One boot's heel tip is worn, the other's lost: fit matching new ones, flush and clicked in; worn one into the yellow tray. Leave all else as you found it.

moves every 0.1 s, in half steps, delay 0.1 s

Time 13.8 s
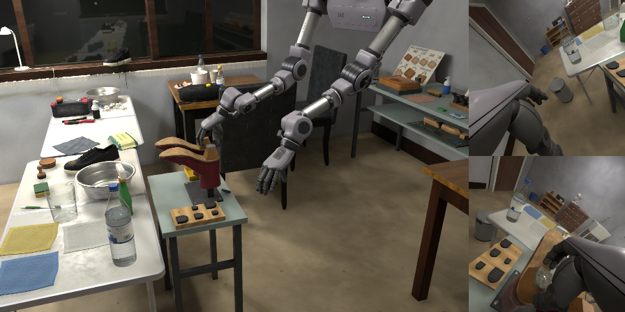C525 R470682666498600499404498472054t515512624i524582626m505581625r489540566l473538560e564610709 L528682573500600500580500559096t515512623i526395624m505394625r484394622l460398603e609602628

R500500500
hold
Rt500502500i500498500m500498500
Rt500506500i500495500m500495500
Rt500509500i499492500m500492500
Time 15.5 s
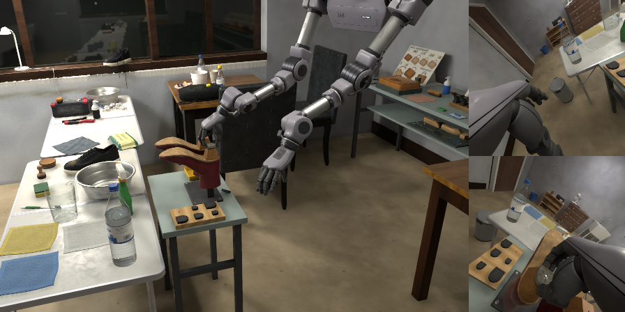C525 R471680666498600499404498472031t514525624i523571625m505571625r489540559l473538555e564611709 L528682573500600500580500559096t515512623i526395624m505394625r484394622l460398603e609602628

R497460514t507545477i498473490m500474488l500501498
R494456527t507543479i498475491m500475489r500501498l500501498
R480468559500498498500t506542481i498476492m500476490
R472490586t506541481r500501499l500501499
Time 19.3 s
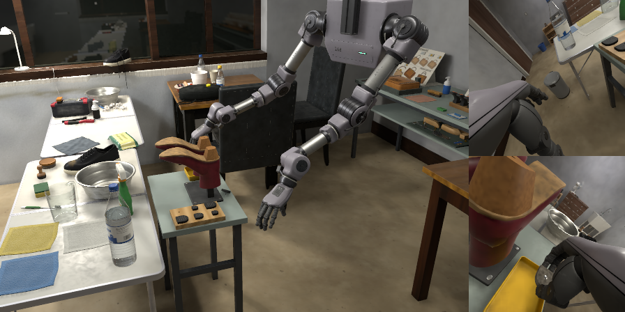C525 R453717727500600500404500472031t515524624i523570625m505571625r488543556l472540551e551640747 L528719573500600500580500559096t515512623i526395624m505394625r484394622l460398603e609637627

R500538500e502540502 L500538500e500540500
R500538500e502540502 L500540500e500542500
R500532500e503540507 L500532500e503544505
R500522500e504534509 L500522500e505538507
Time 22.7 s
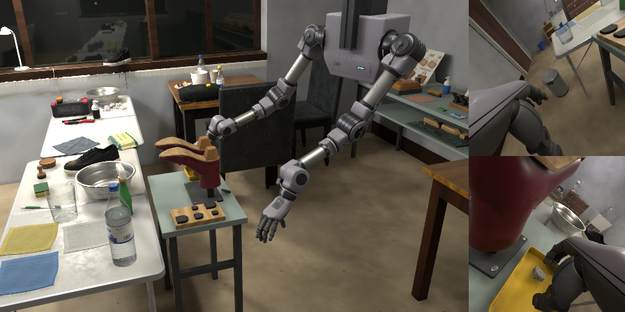C525 R454730727499600499404499473057t515511624i524583626m505584625r489541563l473538558e551654747 L528731573500600500580500559096t515512623i526395624m505394625r484394622l460398603e609651628

R544474479483522502500t500501501m500498500r500499502l500500501
R555488474481526502500t500501500
R560496471479526501500
R558500470477526503500
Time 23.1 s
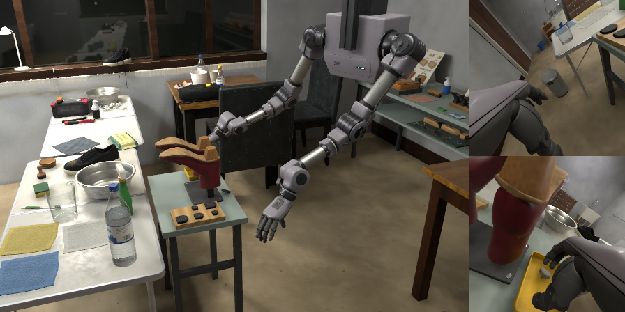C525 R464725721496599488401495489054t515512624i524581626m505582625r489540566l473538559e562657755 L528731573500600500580500559096t515512623i526395624m505394625r484394622l460398603e609651628

R556502470477528503500
R557504468479528503500
R555506465479526503500
R550506460477526503500
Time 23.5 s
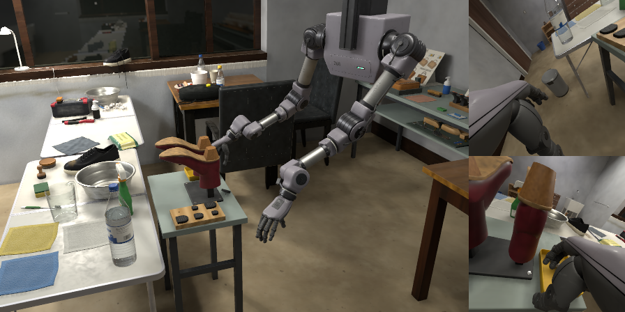C525 R476725714490596473401492511054t515512624i524581626m505582625r489540566l473538559e576660756 L528731573500600500580500559096t515512623i526395624m505394625r484394622l460398603e609651628

R547506455477526503500
R542508450477526503500
R538508441477526503500
R531510435477526503500
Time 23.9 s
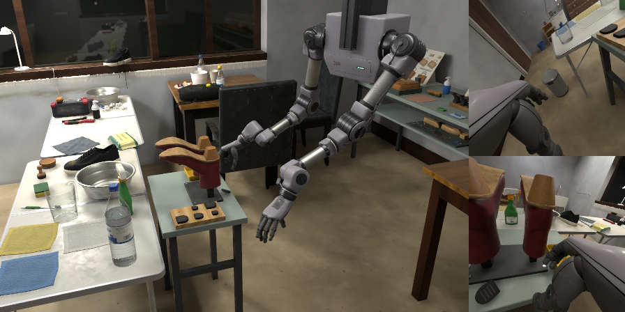C525 R485726703480590460405493531054t515512624i524581626m505582625r489540566l473538559e588663750 L528731573500600500580500559096t515512623i526395624m505394625r484394622l460398603e609651628

R524512432477526503500
R517516434479522501500
R510520437483518502500
R501526451489512502500
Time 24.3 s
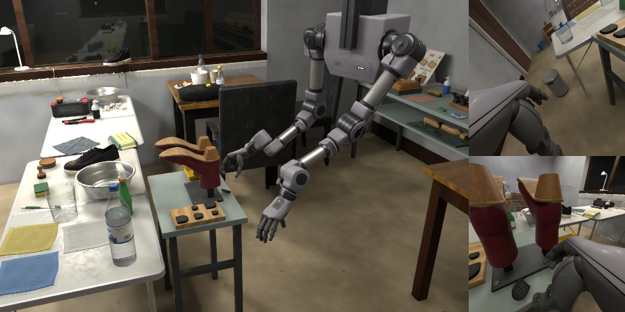C525 R490729688471582451413498549054t515512624i524581626m505582625r489540566l473538559e594665737 L528731573500600500580500559096t515512623i526395624m505394625r484394622l460398603e609651628

R494530464494504501500
R492520482
R497510495
R500502502
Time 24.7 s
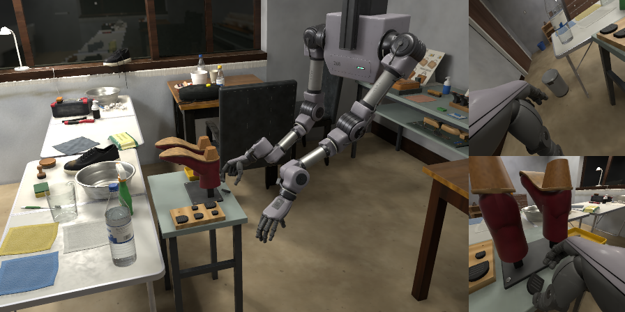C525 R489734681468580449414499552054t515512624i524581626m505582625r489540566l473538559e590666730 L528731573500600500580500559096t515512623i526395624m505394625r484394622l460398603e609651628

hold
hold
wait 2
R498500502
hold
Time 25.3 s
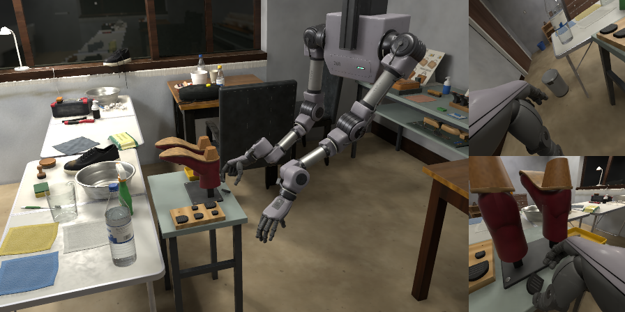C525 R489734681468580449414499552054t515512624i524581626m505582625r489540566l473538559e590666730 L528731573500600500580500559096t515512623i526395624m505394625r484394622l460398603e609651628

hold
hold
R498512491498502500500
R494524482
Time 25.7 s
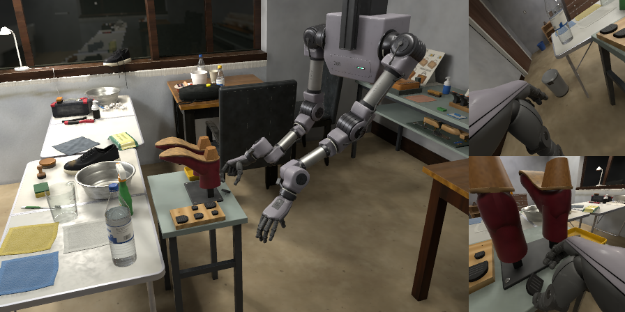C525 R488735681468580449415499552054t515512624i524581626m505582625r489540566l473538559e590666730 L528731573500600500580500559096t515512623i526395624m505394625r484394622l460398603e609651628

R489530477
R488528481
R491524486
R494518488
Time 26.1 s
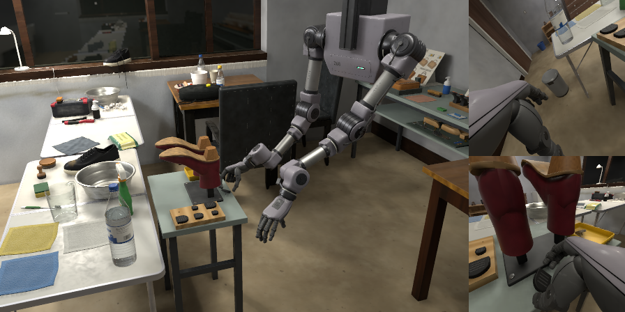C525 R486741677468580449415500553054t515512624i524581626m505582625r489540566l473538559e584666726 L528731573500600500580500559096t515512623i526395624m505394625r484394622l460398603e609651628

R497510493
hold
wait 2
Rt500503500i500497500m500496500
Rt500507500i499493500m500493500
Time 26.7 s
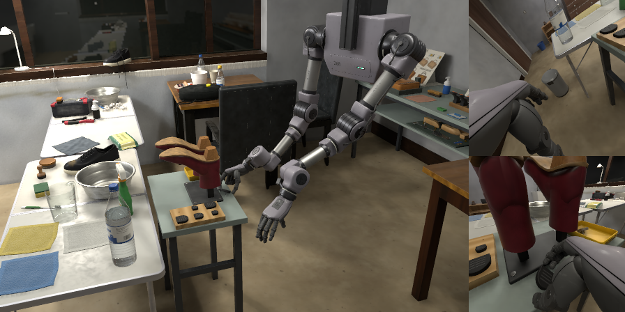C525 R486743676468580448415500552054t515512624i524581626m505582625r489540566l473538559e581665724 L528731573500600500580500559096t515512623i526395624m505394625r484394622l460398603e609651628

Rt500510500i499490500m500490500
Rt500511500i499489500m500489500
Rt500510500i499494500
Rt500498500i500498499m500499499
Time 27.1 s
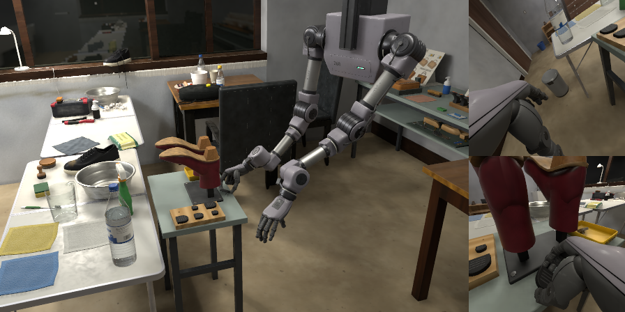C525 R486743676468580448415500552036t515521624i523572626m505572626r489540566l473538559e581665724 L528731573500600500580500559096t515512623i526395624m505394625r484394622l460398603e609651628

Rt502521494i499488496m500489495r500500499l500500499
Rt505543481i498477492m500479490r500500497l500500497
Rt508557467i498470488m500472486
R498500500t508555468r500500497
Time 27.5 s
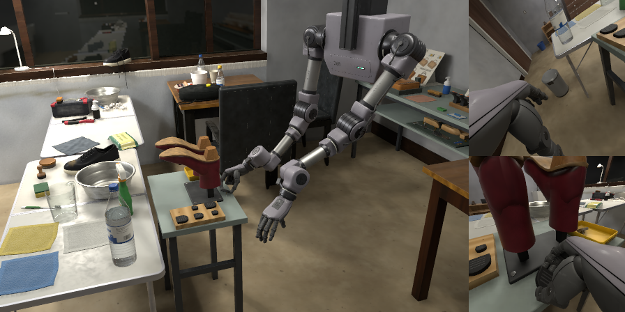C525 R486743676468580448415500552032t515523624i522569625m505570625r489540565l473538558e581665724 L528731573500600500580500559096t515512623i526395624m505394625r484394622l460398603e609651628

R498496500t509555467i497468487m500470485r500500497l500500498
R498492502l500500498
R500486502t511553469i497470488m500470486r500500497l500500498
R500480500t511550473i498472490m500472488r500501497l500501498
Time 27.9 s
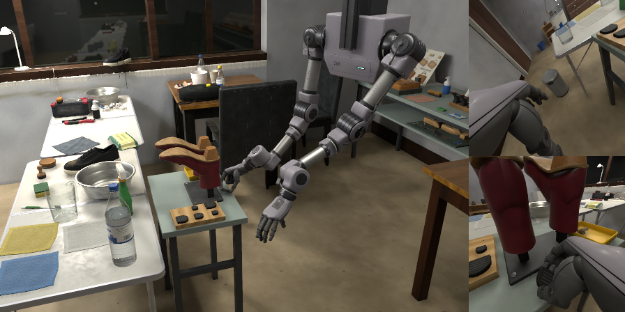C525 R485742676468580448415500552030t511524624i522568625m505570625r489540561l473538555e582665724 L528731573500600500580500559096t515512623i526395624m505394625r484394622l460398603e609651628

R500476500t511547476i498475491m500475489l500501498
R500472500t509543480i498476492m500476490r500501497l500501498
R500476500500500498500t508539483i498478493m500479491r500501498l500501498
Rt507537485i498480493m500480492r500501498
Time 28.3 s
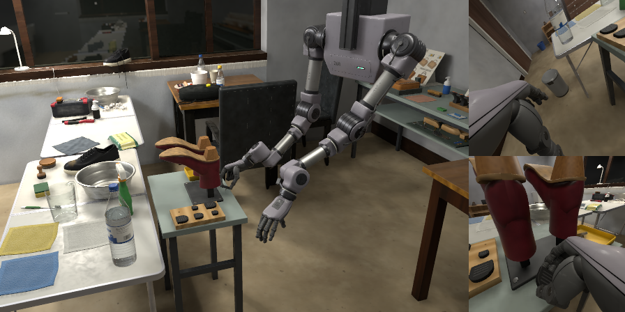C525 R485737676468580448415500552031t514524624i522569625m505570625r488541558l473539553e585666725 L528731573500600500580500559096t515512623i526395624m505394625r484394622l460398603e609651628

Rt506535486i498480494m500482493r500501499l500501499
Rt504534487i498481494r500501499
Rt503533488m500483494
R501488504503496503500t503534487
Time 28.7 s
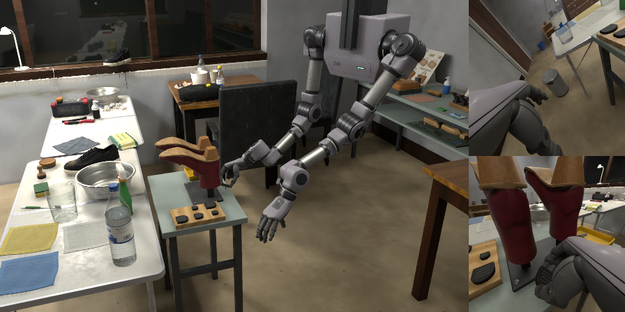C525 R485735676469580448415501552031t516523624i522570626m505570625r488542556l472540551e586666725 L528731573500600500580500559096t515512623i526395624m505394625r484394622l460398603e609651628

R504466511508492502500t504537485i498479493m500481492
R505442515514486501500t504539484i498478493m500480492
R501422515520480502500t505544480i498475491m500477490
R497410514524476503500t505546477i498474490m500476489
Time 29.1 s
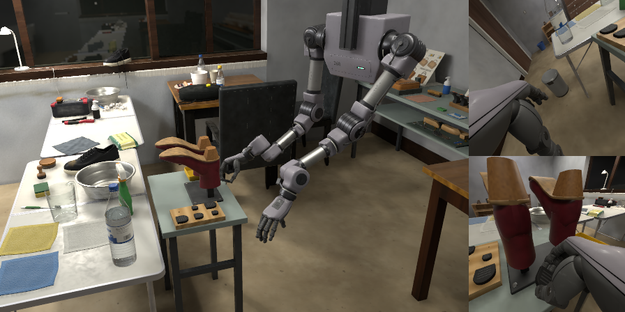C525 R486728678471582451412497547031t516523624i522569626m505570625r488543556l472540551e590666727 L528731573500600500580500559096t515512623i526395624m505394625r484394622l460398603e609651628

R491398510526472502500
R486400509525472499500t506545479i498475491
R480400508525470498500t506544479m500477490
R473402510525470498500t506543481i498476492
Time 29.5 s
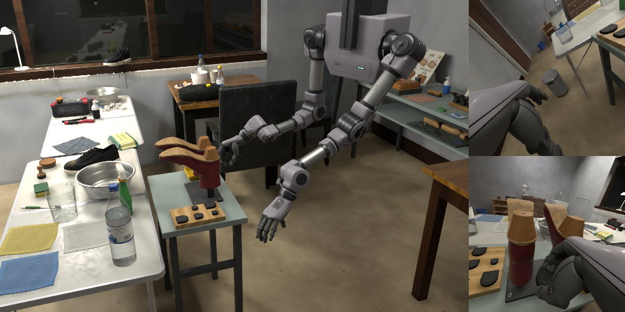C525 R485707681479590462405489528031t514523624i522569625m505570625r488543556l472540551e591666731 L528731573500600500580500559096t515512623i526395624m505394625r484394622l460398603e609651628

R464410514524470495500t506541482i498478492m500479491
R456414521524470495500t506539484i498479493m500480492
R447414525524470495500t506538485
R442424530524470493500t505537485i498480493m500481492
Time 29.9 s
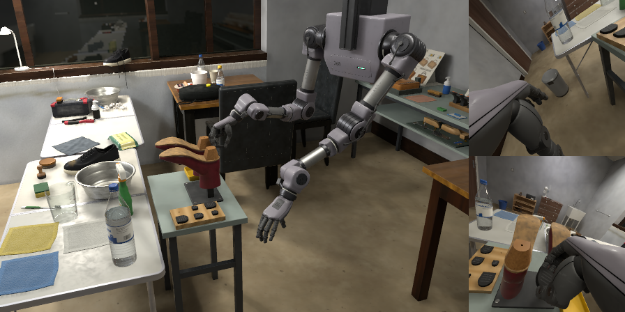C525 R478687685489596475401489503031t514523624i522569625m505570625r488543556l472540551e577664735 L528731573500600500580500559096t515512623i526395624m505394625r484394622l460398603e609651628

R439432535525472491500t505537486i498480494
R440444538522474493500t504536486m500482493
R445460535518476494500t505538485m500481493
R459488528513482495500
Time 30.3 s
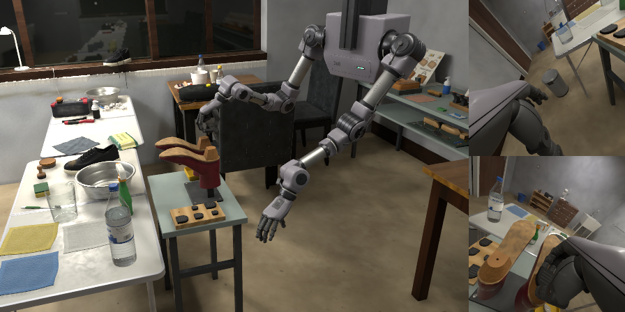C525 R465672693498600491402496480031t515523624i522569625m505570625r488543556l472540551e554657742 L528731573500600500580500559096t515512623i526395624m505394625r484394622l460398603e609651628

R478518516507490497500i498479493m500480492
R492528506504496499500
R500516502
hold
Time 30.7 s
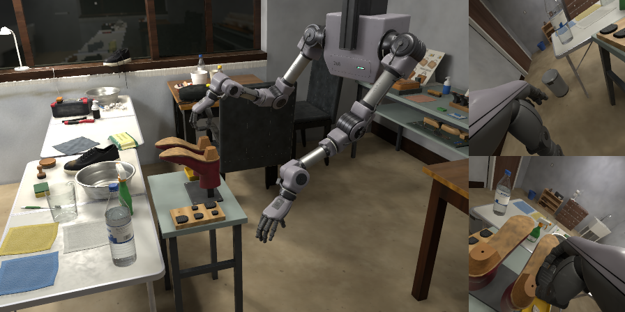C525 R460673697502600498404501470031t515523624i522569625m505570625r488543556l472540551e548653744 L528731573500600500580500559096t515512623i526395624m505394625r484394622l460398603e609651628

hold
hold
R502502498
R502506498500502500500
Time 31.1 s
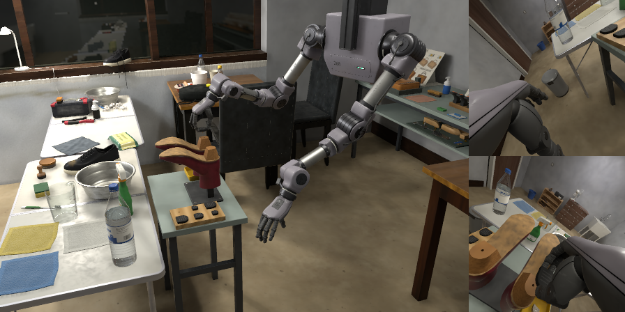C525 R460674697502600499404501471031t515523624i522569625m505570625r488543556l472540551e548653744 L528731573500600500580500559096t515512623i526395624m505394625r484394622l460398603e609651628

R504510499
R507510497500504502500
R507510497
R505510497502502500500
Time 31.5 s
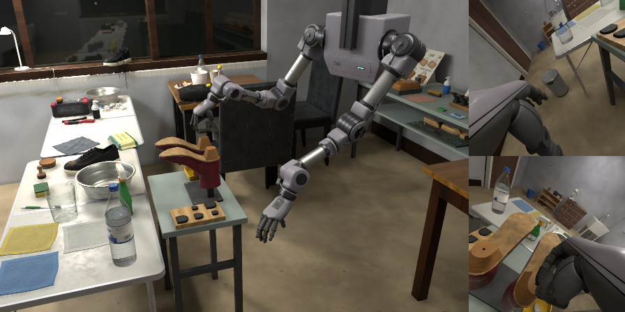C525 R461676697501600498404500473031t515523624i522569625m505570625r488543556l472540551e550654743 L528731573500600500580500559096t515512623i526395624m505394625r484394622l460398603e609651628

R502510498
R500510498
R500510500
R500510500
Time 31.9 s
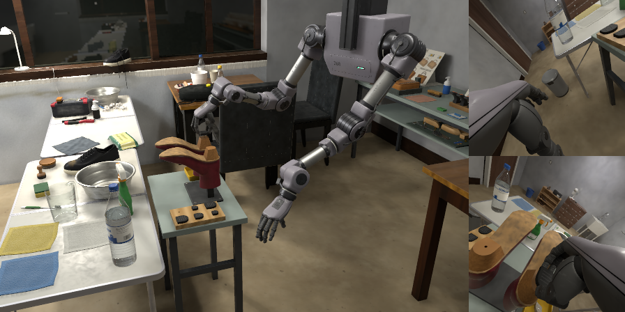C525 R461678697501600499404501473031t515523624i522569625m505570625r488543556l472540551e552655742 L528731573500600500580500559096t515512623i526395624m505394625r484394622l460398603e609651628

R500512500
R500512500
R502512500t504538485m500481492
R504514501
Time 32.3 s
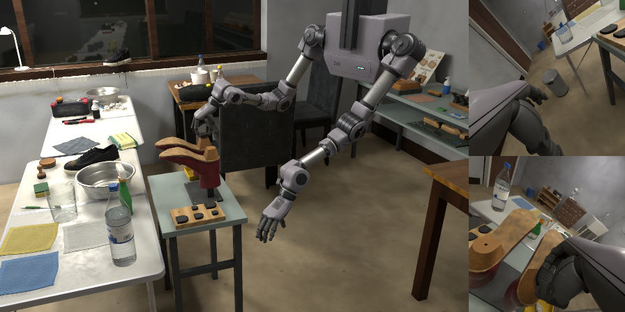C525 R461680697500600499404500473031t515523624i522569625m505570625r488543556l472540551e552656742 L528731573500600500580500559096t515512623i526395624m505394625r484394622l460398603e609651628

R506516501
R506514501t504539484m500480492
Rt504540483i498478493
hold
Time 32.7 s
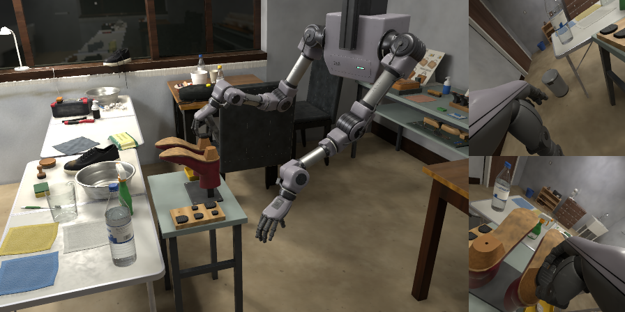C525 R461681696500600499404500473031t515523624i522569625m505570625r488543556l472540551e553656742 L528731573500600500580500559096t515512623i526395624m505394625r484394622l460398603e609651628

hold
R505514503498502498500
R505516503498504498500t505540483
R505522503
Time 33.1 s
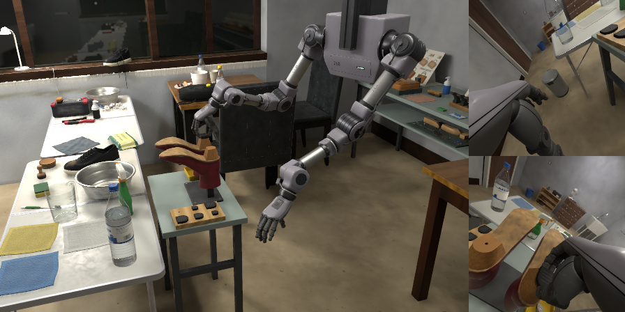C525 R461681696500600498403500474031t514523624i522569625m505570625r488543556l472540551e553656742 L528731573500600500580500559096t515512623i526395624m505394625r484394622l460398603e609651628

R507530504
R511534507
R513532507
R513532507i498477492m500479491
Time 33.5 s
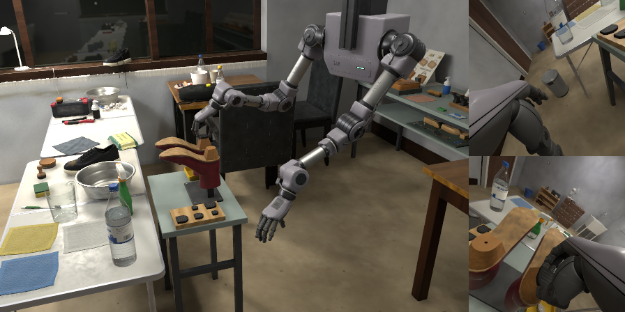C525 R461683696499600498403499475031t514523624i522569625m505570625r488543556l472540551e554656742 L528731573500600500580500559096t515512623i526395624m505394625r484394622l460398603e609651628

R513532507t506545479i498475491m500477490
Rt507547477i498474490m500476489
Rt507549475i498473490m500475489
R513530507t505539484i498479493m500480492 L506502501
R507518504t501514497i499493498m500493498
R502506500t500499500i500501500m500500501
R500502500m500501500
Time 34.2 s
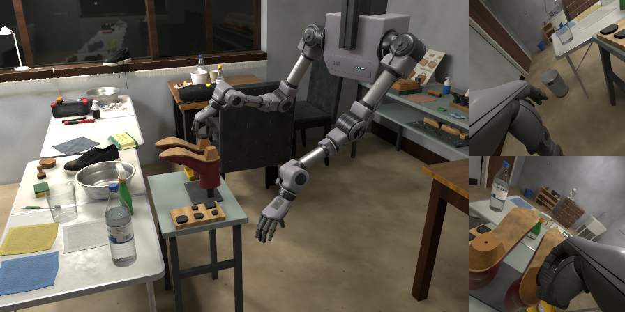C525 R461683696500600498403499475031t514523624i522569625m505570625r488543556l472540551e554656742 L528731573500600500580500559096t515512623i526395624m505394625r484394622l460398603e609651628

R500500500t500499500i500501500
R500498500
Rt500498500i500502500m500502500
R500494500t501494500i501507500m500507500r500499503l500499502
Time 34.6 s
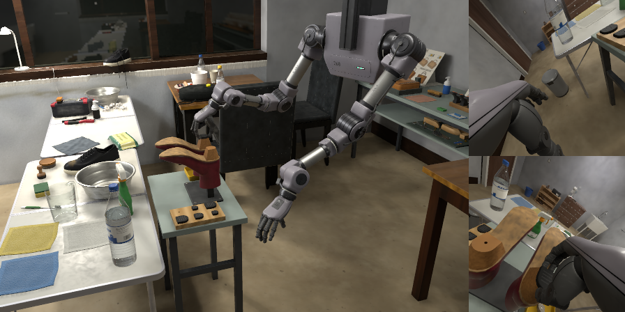C525 R461682696501600499403501475036t514520624i523571625m505572625r488543556l472540551e553656741 L528731573500600500580500559096t515512623i526395624m505394625r484394622l460398603e609651628

R500490500t501491500i501509500m500511500r500499505l501498505
R500484500t501495500i501506500m500507500r500499505l501498506
R500478500m500502500r500499506l500499505
R500472500t500501500m500498500r500499505l500500504
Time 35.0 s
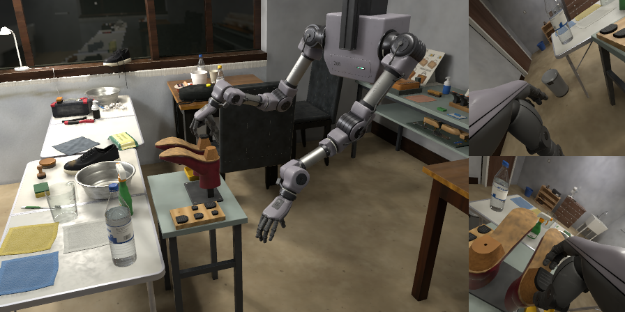C525 R461680696501600499403501475052t515513624i523579625m505581625r488542560l473538555e552656741 L528731573500600500580500559096t515512623i526395624m505394625r484394622l460398603e609651628

R500472500r500499504l500500502
R500482500
Rr500499501
hold
